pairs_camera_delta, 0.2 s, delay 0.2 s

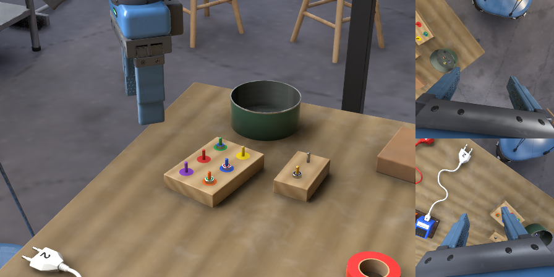R -74 -47 802, 1 86 51, -29 -49 82, 64. L -30 -329 1108, 1 86 51, -29 -49 82, 94. Camera 554, -1 -86 -51

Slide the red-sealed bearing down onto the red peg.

R: position x=+58 y=+13 z=+71 grip=-40 | L: position x=+0 y=+0 z=+0
